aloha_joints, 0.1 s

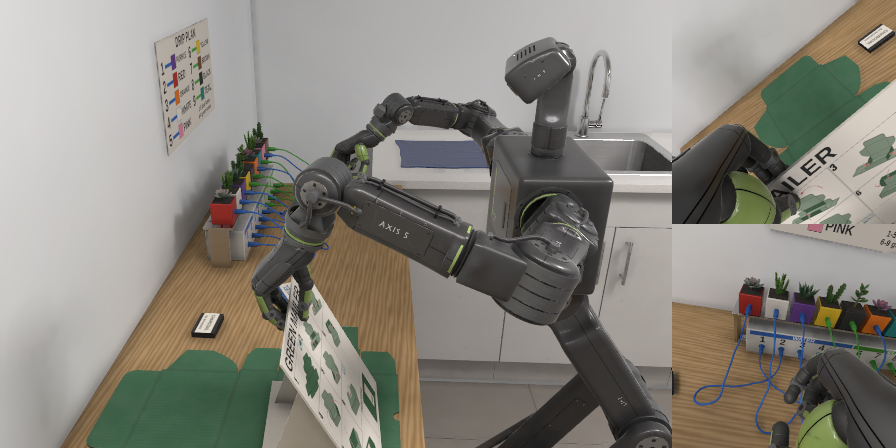R joints 72 87 -55 127 79 -64 68, 433 -299 196, 12 42 -90, 96 -27 0, 10, tips 17 30 106, 18 65 108, 6 44 74, -10 40 66, -21 39 59. L joints 124 68 -103 83 99 -89 13, 472 423 252, -28 -4 -96, -96 6 28, 0, tips 15 -39 124, 21 -53 125, 4 -52 125, -13 -50 122, -28 -51 110. Torso joints 434. Base. Camera 363 1224 764, 6 -91 -41, -100 -6 -1
[2.166, 1.189, -1.798, 1.453, 1.722, -1.551, 0.233, 0.00, 0.015, -0.039, 0.124, 0.021, -0.053, 0.125, 0.004, -0.052, 0.125, -0.013, -0.050, 0.122, -0.028, -0.051, 0.110, 1.252, 1.517, -0.962, 2.215, 1.376, -1.122, 1.179, 0.10, 0.017, 0.030, 0.106, 0.018, 0.065, 0.108, 0.006, 0.044, 0.074, -0.010, 0.040, 0.066, -0.021, 0.039, 0.059, 0.434, 0.000, 0.000, 0.000]

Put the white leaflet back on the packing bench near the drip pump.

[2.198, 1.228, -1.779, 1.509, 1.720, -1.595, 0.256, 0.00, 0.018, -0.065, 0.111, 0.020, -0.040, 0.119, 0.005, -0.045, 0.121, -0.012, -0.045, 0.119, -0.028, -0.050, 0.110, 1.252, 1.518, -0.962, 2.215, 1.377, -1.121, 1.179, 0.10, 0.017, 0.030, 0.106, 0.018, 0.064, 0.108, 0.006, 0.044, 0.074, -0.010, 0.040, 0.065, -0.021, 0.039, 0.059, 0.434, 0.000, 0.000, 0.000]
